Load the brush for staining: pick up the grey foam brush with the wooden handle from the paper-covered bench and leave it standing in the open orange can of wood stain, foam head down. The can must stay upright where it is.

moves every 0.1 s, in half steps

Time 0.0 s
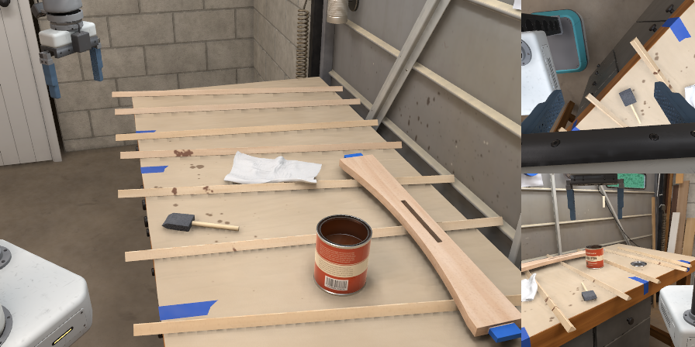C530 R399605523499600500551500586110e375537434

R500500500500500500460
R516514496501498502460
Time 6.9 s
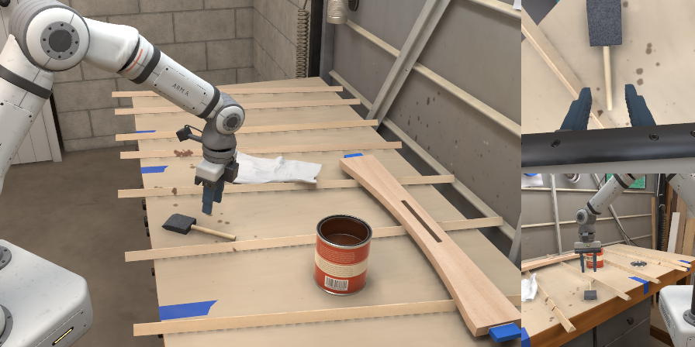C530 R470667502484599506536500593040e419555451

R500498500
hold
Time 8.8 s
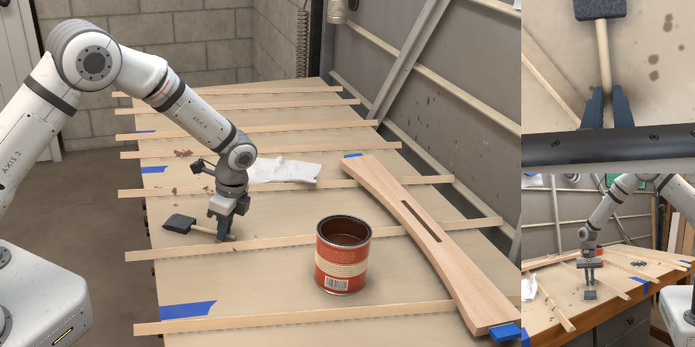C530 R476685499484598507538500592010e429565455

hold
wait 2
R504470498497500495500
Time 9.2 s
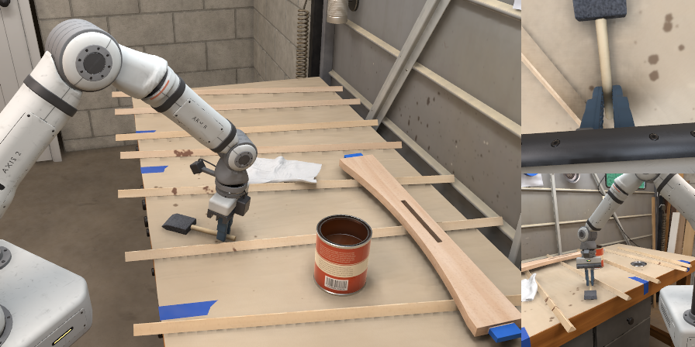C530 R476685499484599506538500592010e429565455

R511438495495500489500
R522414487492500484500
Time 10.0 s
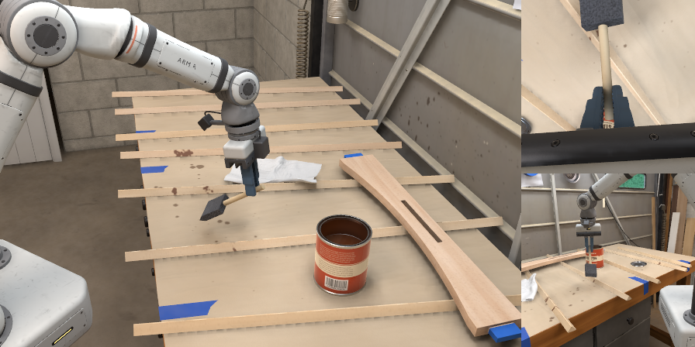C530 R496648489515599494537500593010e417552446

R574428460490500476500
R579434458490498476500
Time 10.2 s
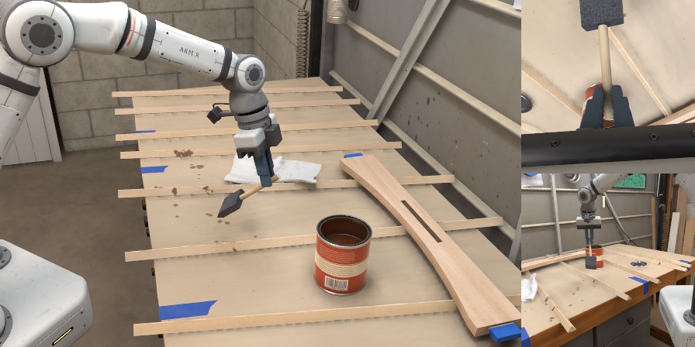C530 R505640485524597491537499593010e417551444

R581440457489498474500
R585444455489500474500
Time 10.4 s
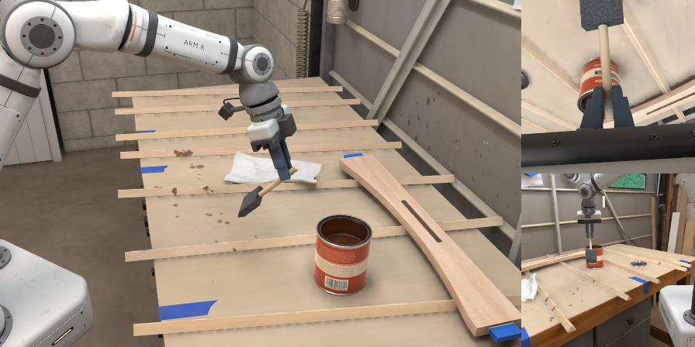C530 R514634480533594488537499593010e418551442

R587448454489500474500
R588454453489500474500
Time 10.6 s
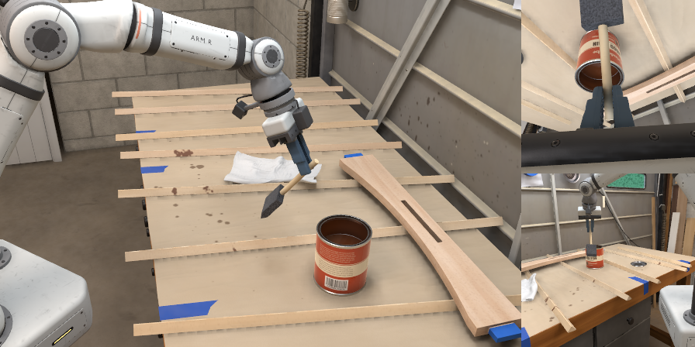C530 R523628475541590484537499593010e420552442

R590458452488500472500
R593462449488498472500
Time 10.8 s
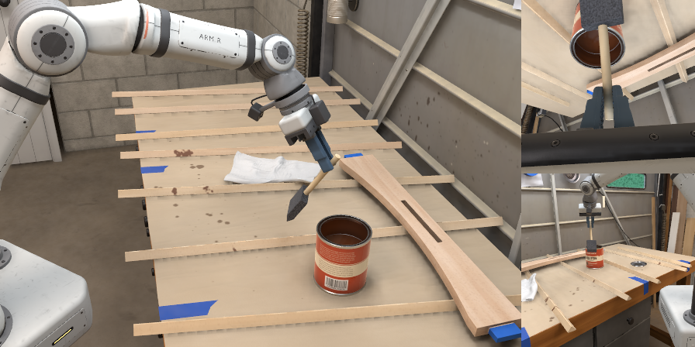C530 R534624470550584481537500593010e422553441

R595468448488498472500
R596478450487500471500
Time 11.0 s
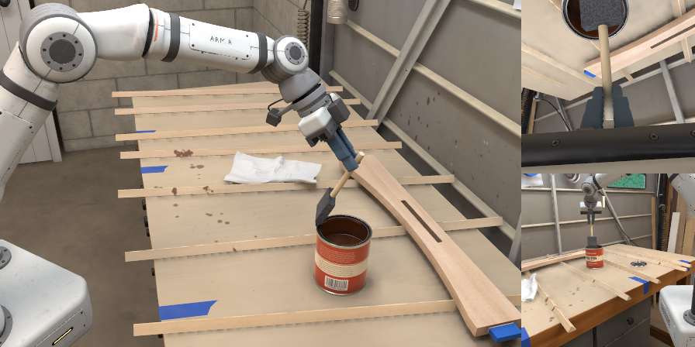C530 R544621465559578478536500593010e426556440

R594486451487500471500
R581492457489498474500
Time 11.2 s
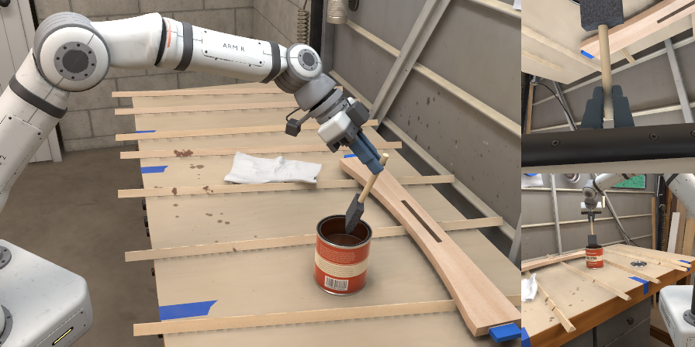C530 R555620460567570474536500593010e430559440

R563498466492498479500
R536500482
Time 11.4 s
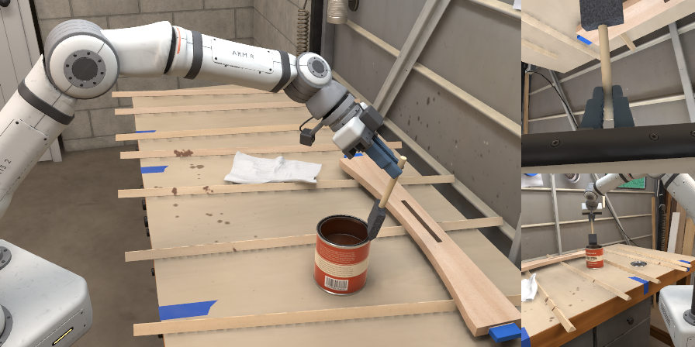C530 R561620457571565473536500593010e434561439

R512502496498500496500
R500498500
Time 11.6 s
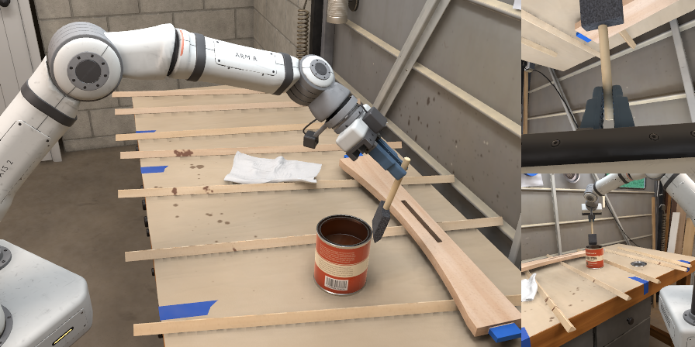C530 R561620457572564473535500593010e435562439

hold
R498498501
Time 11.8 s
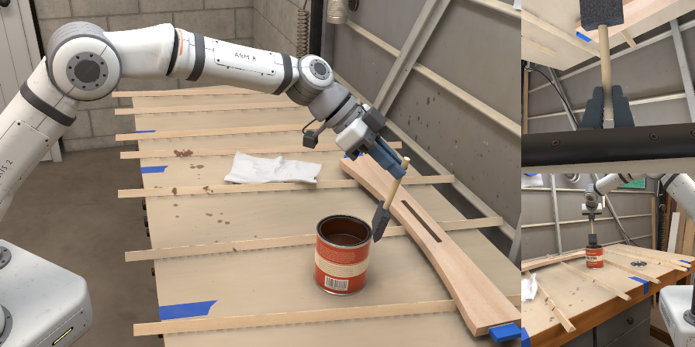C530 R561619456572564473535500594010e434562439

R496488502
R490476503
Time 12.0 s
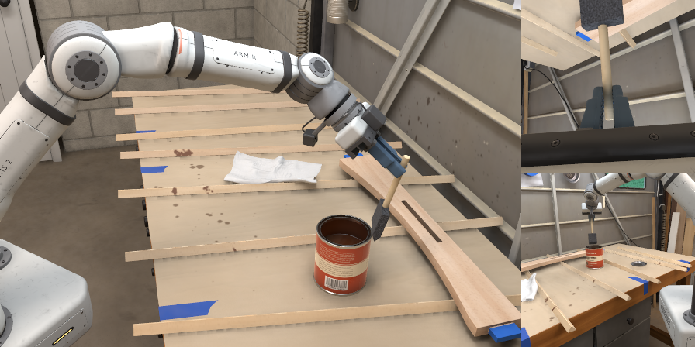C530 R561618457572564473535500593010e434562439

R477468507
R466472513
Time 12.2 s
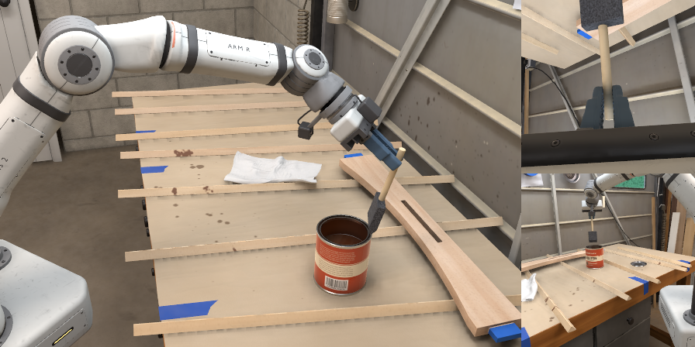C530 R558614458572564473535500594010e432560439

R457484517
R454498516
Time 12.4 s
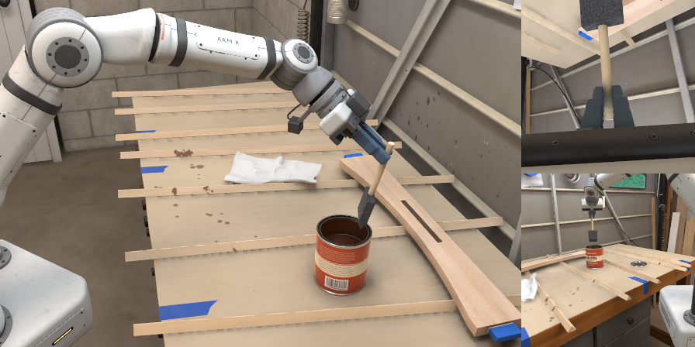C530 R553613459572564473535500594010e428557439

R458516514
R464530514
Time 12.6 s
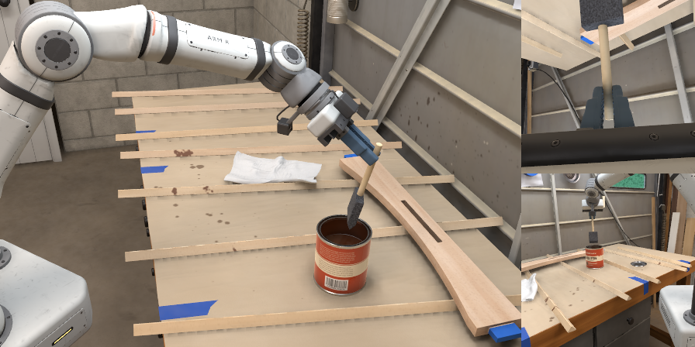C530 R548615461572564473535500594010e425555439

R474542511
R483548506
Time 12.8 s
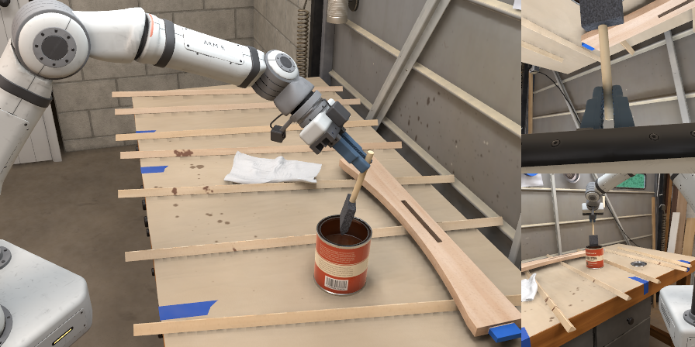C530 R546620462572564473536500593010e424554439

R489550505
R491550504
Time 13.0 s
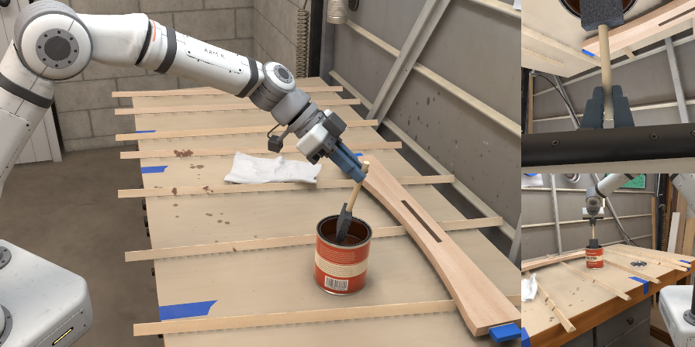C530 R545626462572564473536500593010e424554440

R498552501502500504500
R504552498504500509500
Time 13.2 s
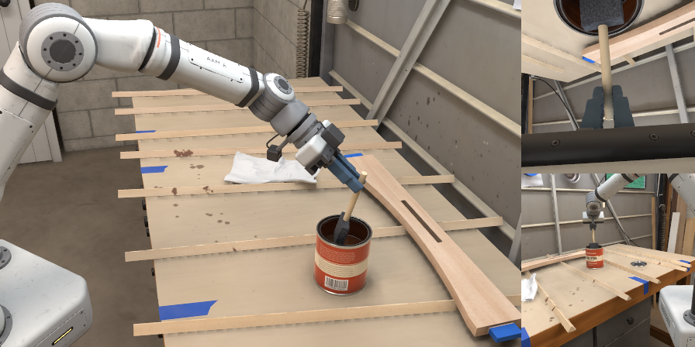C530 R545632462570566473536500593010e426556441

R513552494507500514500
R516550492508500516500
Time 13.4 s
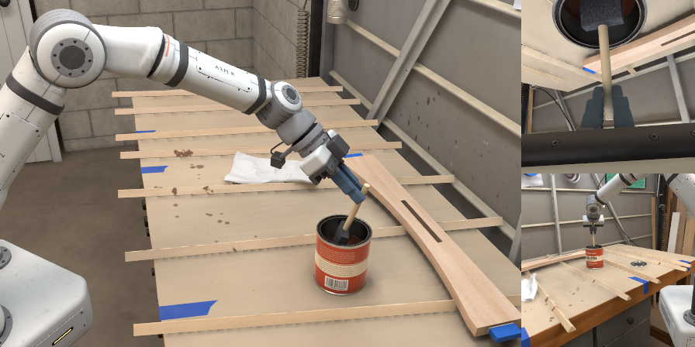C530 R546637461566571475536499593010e429558441

R518550491509500518500
R516548492507498519500
